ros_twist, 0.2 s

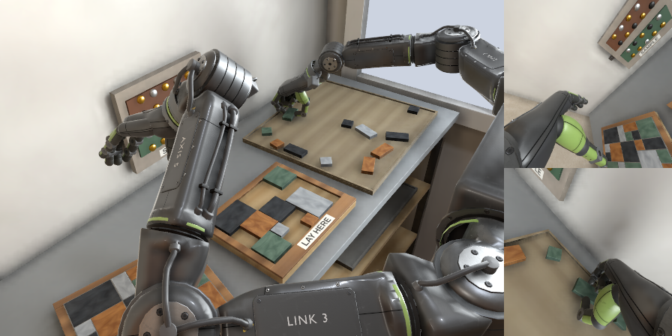R 645 -350 15, 4 1 -100, 97 23 4, 13, tips 17 26 106, 18 66 107, 6 43 71, -10 40 63, -21 39 57. L 514 258 275, 14 30 -94, -99 0 -15, 96, tips 15 12 123, 21 -106 124, 4 -106 125, -13 -107 122, -28 -104 102. Base. Camera 45 570 701, 50 -60 -63, -80 -60 -5

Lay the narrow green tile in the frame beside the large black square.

right_twist: {linear: {x: -0.031, y: 0.042, z: 0.090}, angular: {x: 0.00, y: 0.00, z: -0.06}}
right_gripper: {position: 0.000}
right_thumb: {thumb_x: -0.002, thumb_y: 0.005, thumb_z: 0.001}
right_index: {index_x: 0.000, index_y: -0.008, index_z: 0.000}
right_middle: {middle_x: 0.000, middle_y: 0.000, middle_z: -0.013}
right_ring: {ring_x: 0.000, ring_y: 0.000, ring_z: -0.008}
right_little: {little_x: 0.001, little_y: 0.002, little_z: -0.008}
left_twist: {linear: {x: 0.000, y: 0.000, z: 0.000}, angular: {x: 0.00, y: 0.00, z: 0.00}}
left_gripper: {position: 0.096}
left_thumb: {thumb_x: 0.000, thumb_y: 0.000, thumb_z: 0.000}
left_index: {index_x: 0.000, index_y: 0.000, index_z: 0.000}
left_middle: {middle_x: 0.000, middle_y: 0.000, middle_z: 0.000}
left_ring: {ring_x: 0.000, ring_y: 0.000, ring_z: 0.000}
left_little: {little_x: 0.000, little_y: 0.000, little_z: 0.000}
cmd_vel: {linear: {x: 0.000, y: 0.000}, angular: {z: 0.00}}
